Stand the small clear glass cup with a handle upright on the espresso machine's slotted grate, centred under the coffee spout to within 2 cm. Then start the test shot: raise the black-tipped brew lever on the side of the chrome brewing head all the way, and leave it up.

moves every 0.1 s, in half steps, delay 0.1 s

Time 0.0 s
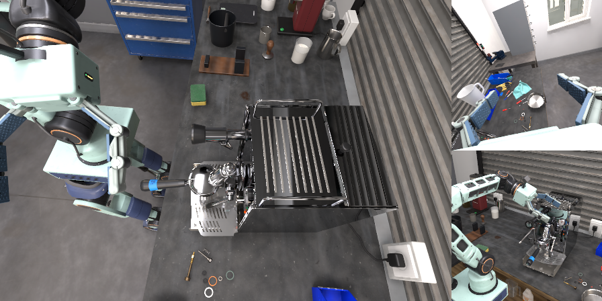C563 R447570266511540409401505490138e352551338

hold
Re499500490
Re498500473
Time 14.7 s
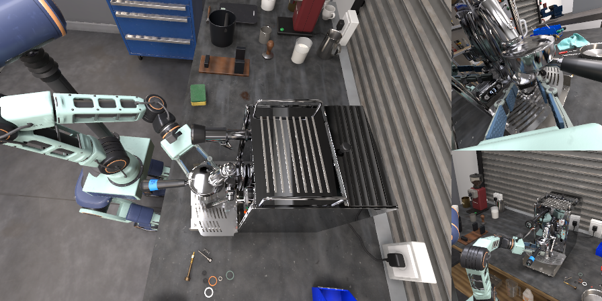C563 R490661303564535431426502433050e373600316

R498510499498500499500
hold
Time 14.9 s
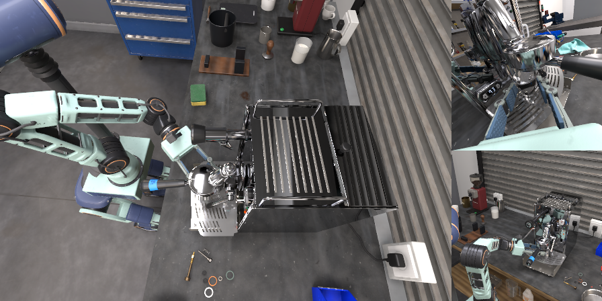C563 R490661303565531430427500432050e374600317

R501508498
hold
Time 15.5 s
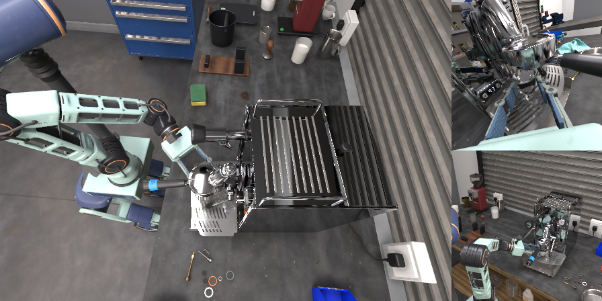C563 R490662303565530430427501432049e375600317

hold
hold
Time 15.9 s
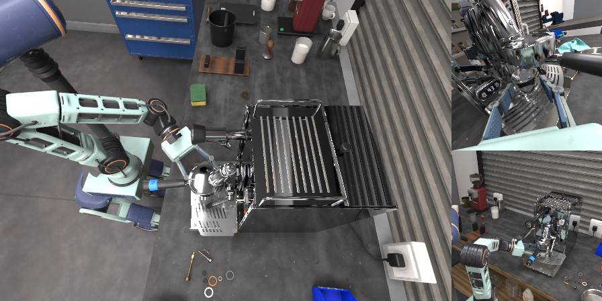C563 R490662303564531430427500432067e375600317

R495492509513498501500e480510472
R488484521525494505500
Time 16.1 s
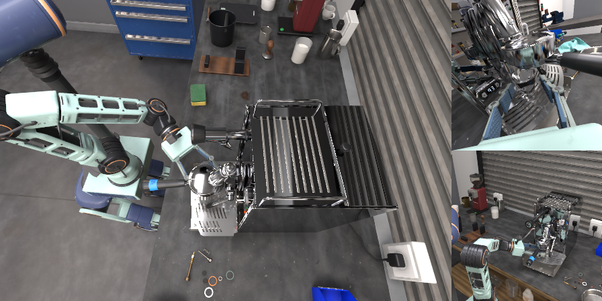C563 R490662303565532431427501432067e375600317

R480476530534490506500
R475472534534488506500
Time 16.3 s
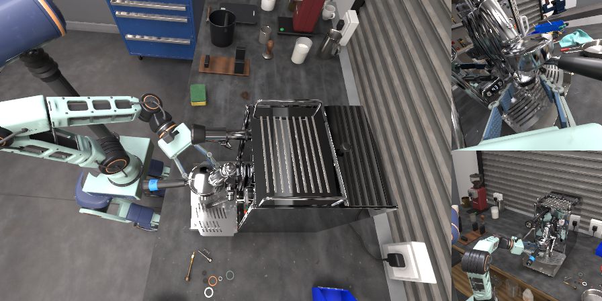C563 R488660306566541437428507430067e370602312

R470464535534488506500
R465456535535488504500
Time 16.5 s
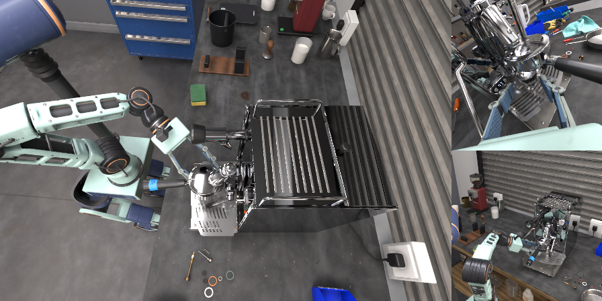C563 R485657309567550446432515429067e364606306

R463448531535486504500
R461442523534486506460e477546437
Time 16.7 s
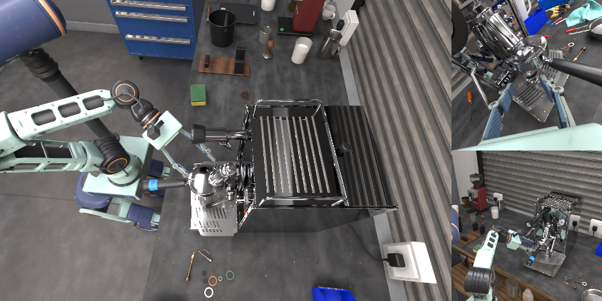C563 R481652313569558456435523428067e359611299

R465440512534486506460e488544439
R468444499533486503460e489544444
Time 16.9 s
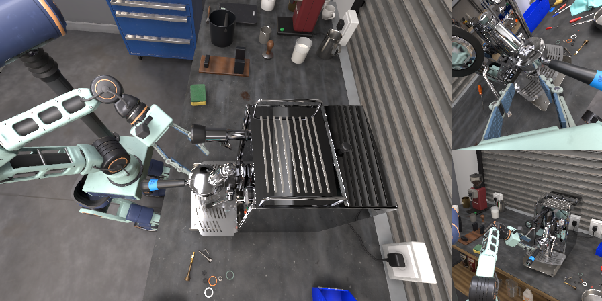C563 R477645316570564468439531427060e356616292

R471452478533486503460e491548445
R476460462533486503460e496550444
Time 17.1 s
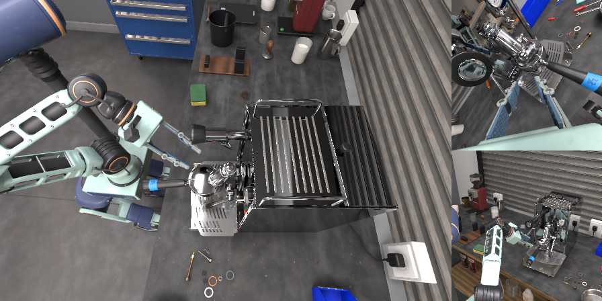C563 R473639315571568480442539428035e355621286

R484470449533486503472e500554442
R490480438532486501500e506556443
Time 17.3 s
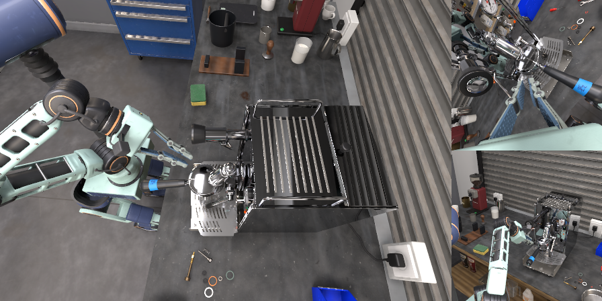C563 R471635311570571493446548431006e354627280

R497488431532488501500e512558442
R504496428532488501500
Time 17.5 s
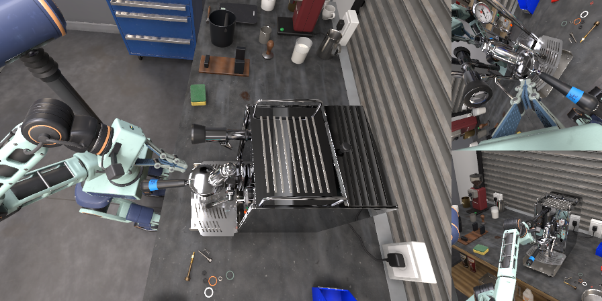C563 R470633303570571506449556434000e355633273

R511504427532486501500
R517510429533486499500
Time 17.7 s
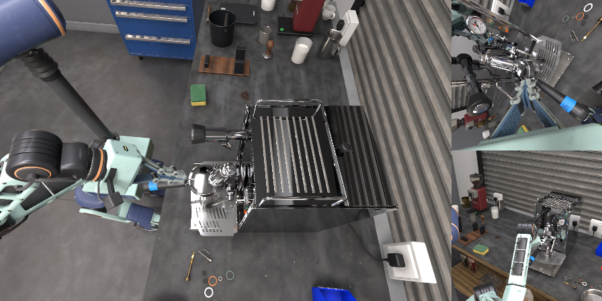C563 R471633296569570519452564439000e357640267

R525516431533488499500
R532524435532488498500e533550461
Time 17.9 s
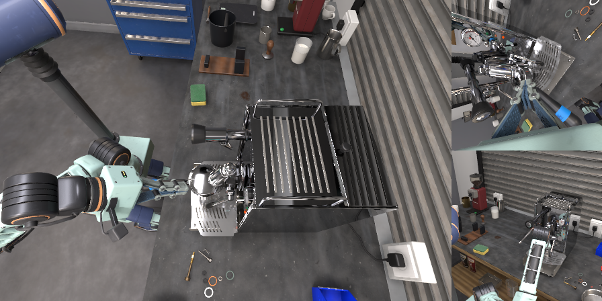C563 R473634288568566531456571446000e360646261

R537532443532486498500e524536475
R539538446532488498500e522522483
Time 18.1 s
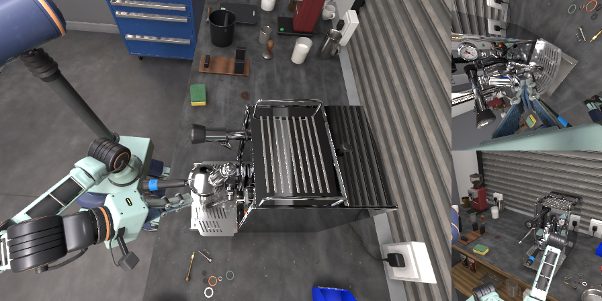C563 R476636281567561543459578452000e364652257

R538536453529490499500e519514488
R532532463522492499500e517506491
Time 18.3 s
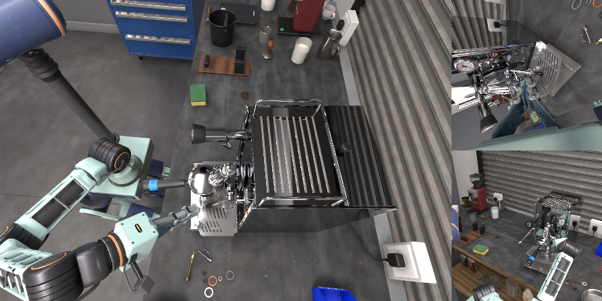C563 R481640276564555553462583460000e367655255

R520518479513496498500e508500498
Re499498502
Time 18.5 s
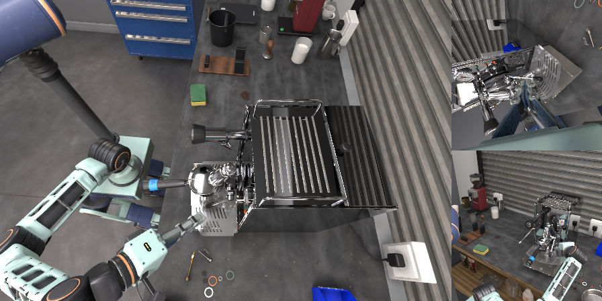C563 R484643272563550559463586466000e369656253

hold
R499500502
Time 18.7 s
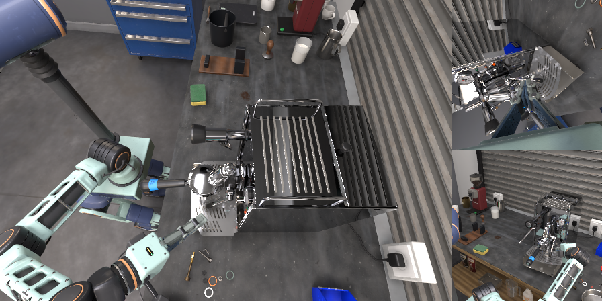C563 R484643272563549560464587467000e369656253

R502504501
R509522505e489492507
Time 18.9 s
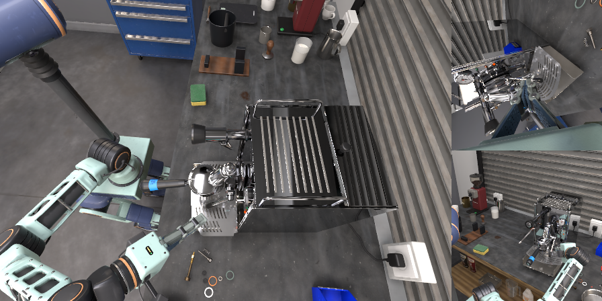C563 R484644272563550560464587466000e369656254

R515544509e484494507
R521558515e489502503
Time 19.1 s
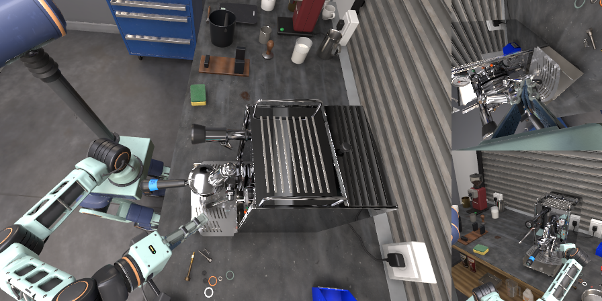C563 R485647273563550559464587466000e368655254

R525560517e491498504
R525548520e495496504
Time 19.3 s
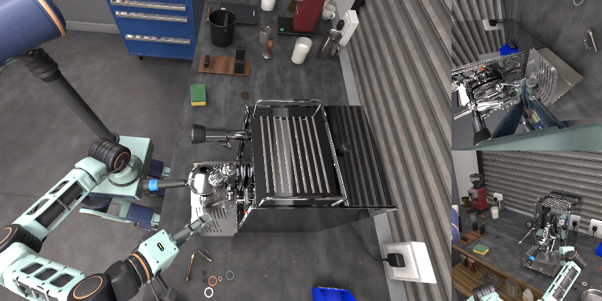C563 R488653274563550560464587466000e367655254

R522534522
R518526525
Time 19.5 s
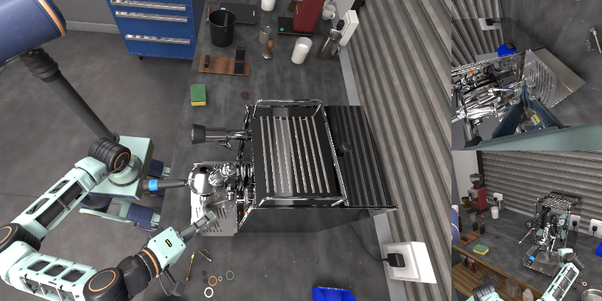C563 R491658277563549560464587467000e366655255

R511516525
R491502518
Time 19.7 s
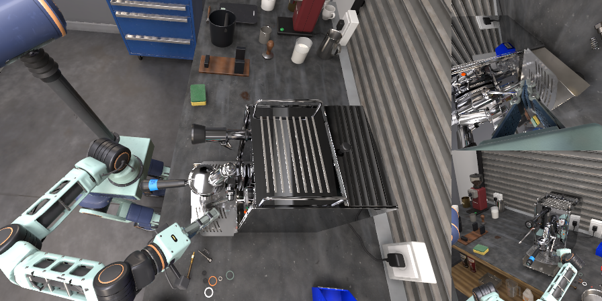C563 R493661279563550559463587466000e367655255

R473490510497502501500
R459480506
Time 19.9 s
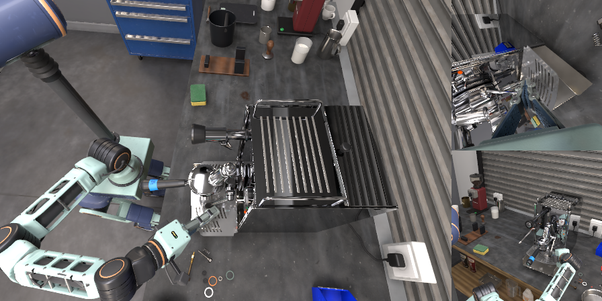C563 R491660280564550559463587467000e366655255

R455474506498502503500
R451462503498502503500
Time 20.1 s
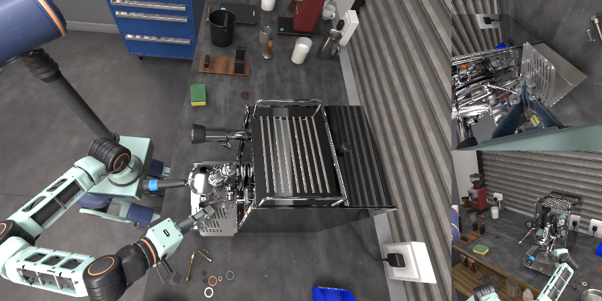C563 R487658280564550558463586466000e362654257

R453452505498502503500
R456444507496502507500
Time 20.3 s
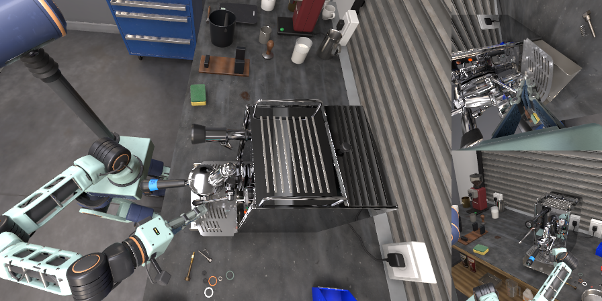C563 R482654280565552556461586466000e359652259

R465440507492504509500
R473434510490506513500
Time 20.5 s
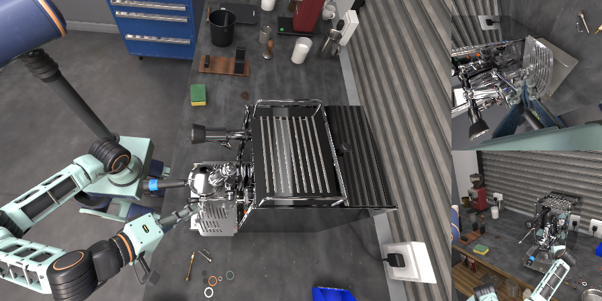C563 R478648280564555554458584465000e357649262

R481430512489508514500
R496430511488510516500
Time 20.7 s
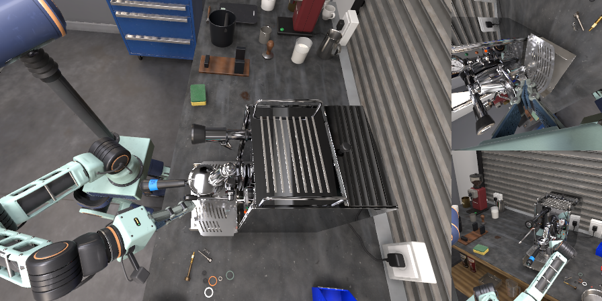C563 R476641281563560550453580463000e356643266

R507432511487510518500
R515440509487510518500
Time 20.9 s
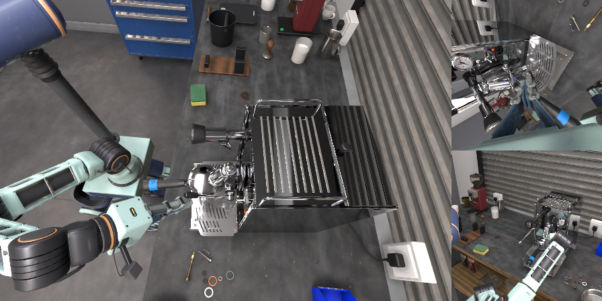C563 R476634282561566544447575462000e359635270

R520452510490508517500
R520462510492508514500
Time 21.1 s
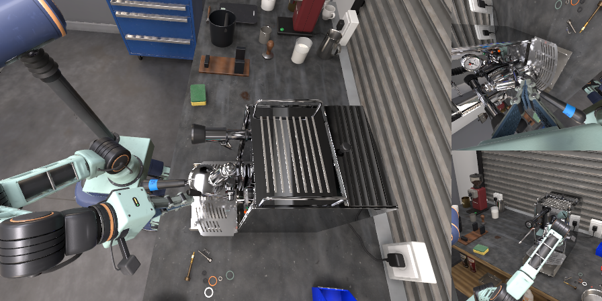C563 R477628282558572539440569460000e364627274

R519472511494506510500
R516478512493504508500
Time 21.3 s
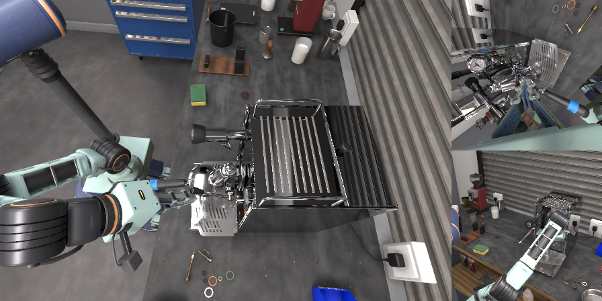C563 R479625282555576535435565460000e369621277

R513482513494502506500
R509488512
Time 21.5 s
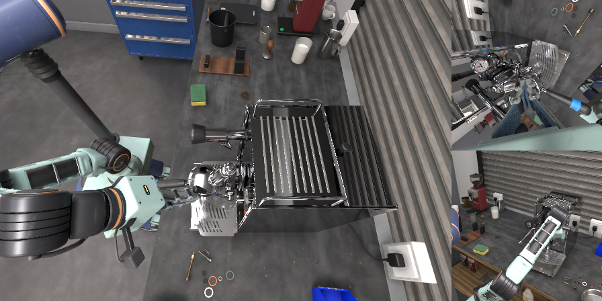C563 R481623283553578532433562460000e373618280

R504496505500500500500
hold
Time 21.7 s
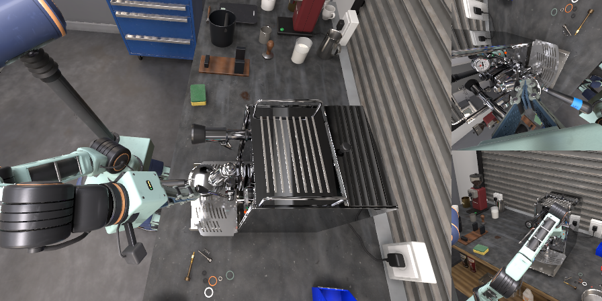C563 R481622284552579532432561459000e374617281

hold
R485488493
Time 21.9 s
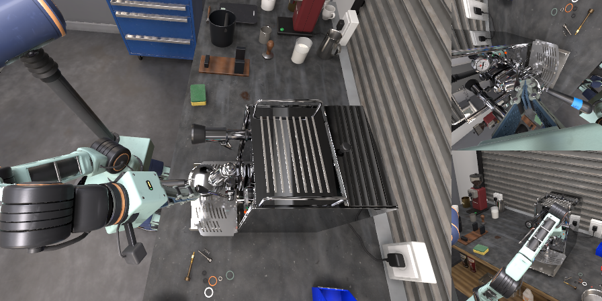C563 R481622284553579532432561460000e374617281

R465480481500500500540
R444470469500500500540
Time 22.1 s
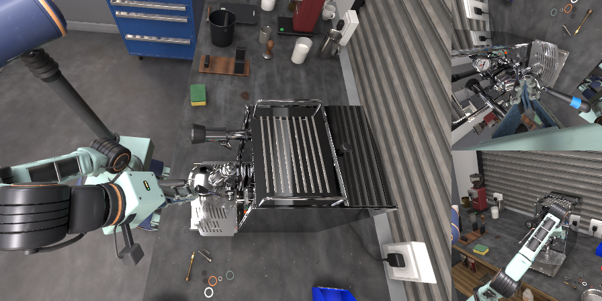C563 R479621283553579532432562459000e374617281

R438462463500500500540
R437452462500500500540
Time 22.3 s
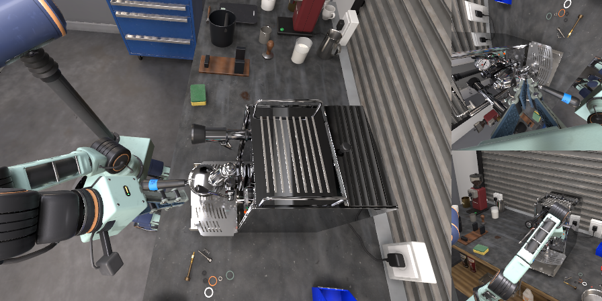C563 R473617279553579532433562459010e372617281

R440446464502500501540
R452452471502500501530
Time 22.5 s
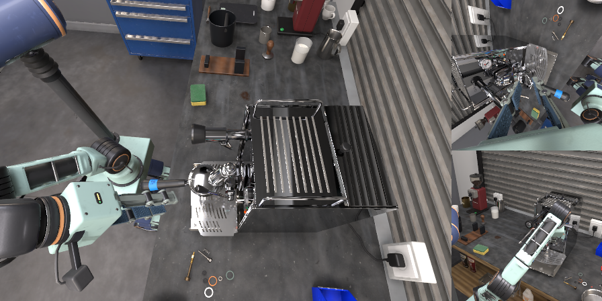C563 R466612275553578532433562460037e371617281

R466464479
R480480490499500502500
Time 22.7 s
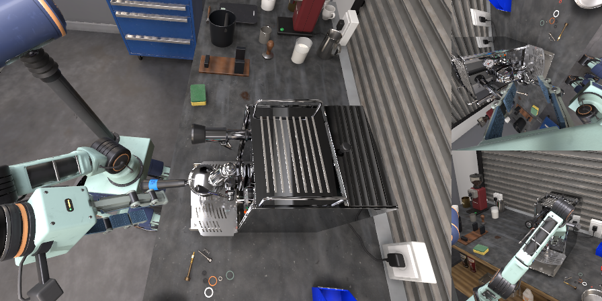C563 R461607272553578532433562460060e373617282

hold
hold
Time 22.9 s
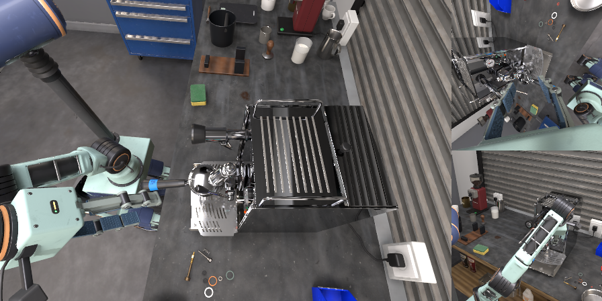C563 R459605271553579532433562460060e374616282

hold
hold
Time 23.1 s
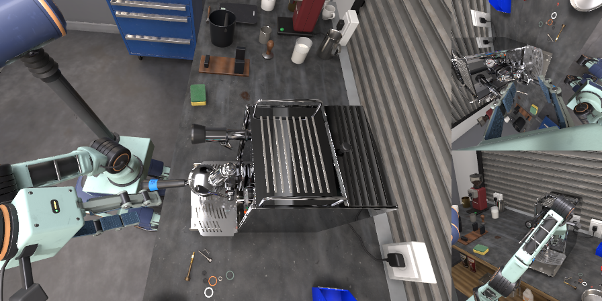C563 R459605271553579532432562460060e374616282

hold
hold
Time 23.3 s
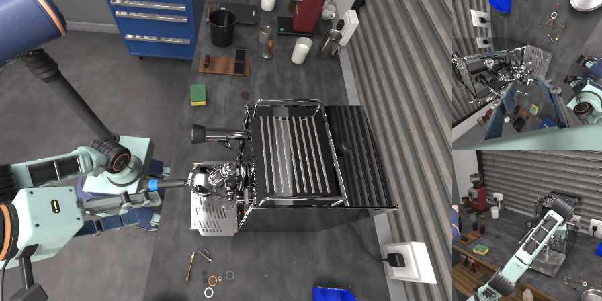C563 R459605271553579532432562460060e374616282

hold
hold
